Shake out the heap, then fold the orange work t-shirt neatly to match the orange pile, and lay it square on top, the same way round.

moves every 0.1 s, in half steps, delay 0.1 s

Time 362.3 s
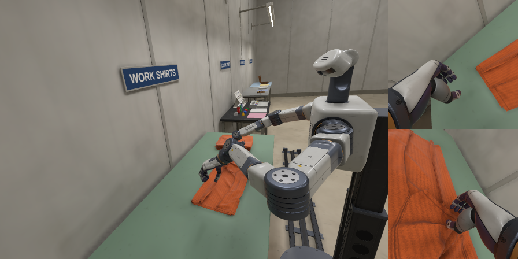C519 R541686567490599496409489461031t515524624i521569625m504570625r488570621l472572609e637605561 L504631435492600504588509454030t515476624i521431625m504431626r487430621l472428609e546579339

R472504505500512504500
R472504505498512504500
R470502505498512504500
R470502505498512504500
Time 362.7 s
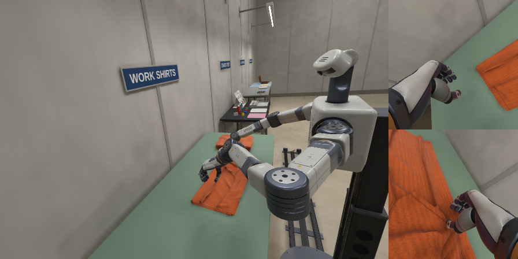C519 R535687568487599496406487469031t515524624i521569625m504570625r488570621l472572609e633607558 L504631435492600504588509454030t515476624i521431625m504431626r487430621l472428609e546579339

R470502505500512504500
R470502505500512504500
R472502505500512504500
R474498506498510504500
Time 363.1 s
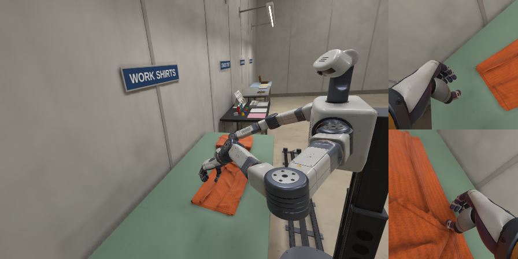C519 R529687569484599497404484477031t515524624i521569625m504570625r488570621l472572609e628609555 L504631435492600504588509454030t515476624i521431625m504431626r487430621l472428609e546579339

R476490504498508504500
R480478506
R486466505
R488460505e497468512
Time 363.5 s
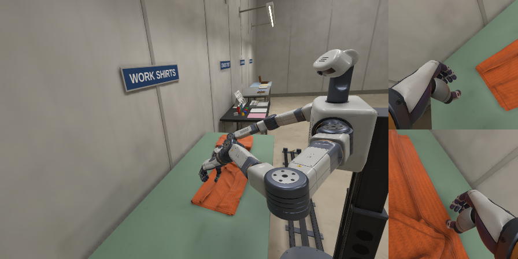C519 R525683570483598496404482481031t515524624i521569625m504570625r488570621l472572609e626607554 L504631435492600504588509454030t515476624i521431625m504431626r487430621l472428609e546579339

R493458507500502498500
R499452510500506498500
R507444515502508498500
R516440519502512496500
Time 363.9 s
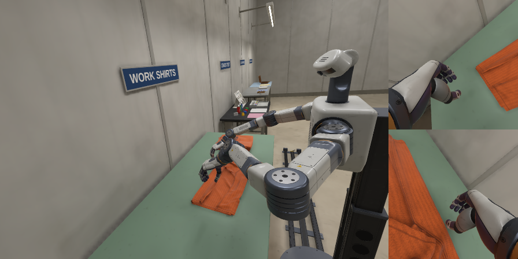C519 R524674572484599498403483484031t515524624i521569625m504570625r488570621l472572609e628599559 L504631435492600504588509454030t515476624i521431625m504431626r487430621l472428609e546579339

R522438520499514494500
R522438522500514496500
R520438522500514496500e522430522
R520436522499514494500
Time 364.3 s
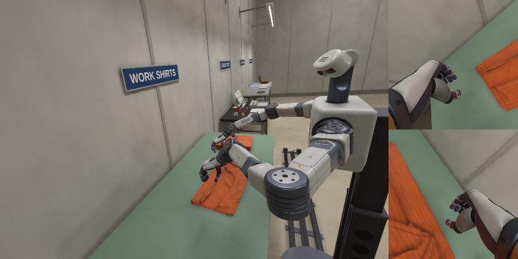C519 R528663576486599499401486492031t515524624i521569625m504570625r488570621l472572609e633586565 L504631435492600504588509454030t515476624i521431625m504431626r487430621l472428609e546578339

R520436522499514494500
R522438522499514494500
R520438520500512496500
R516448519500510496500
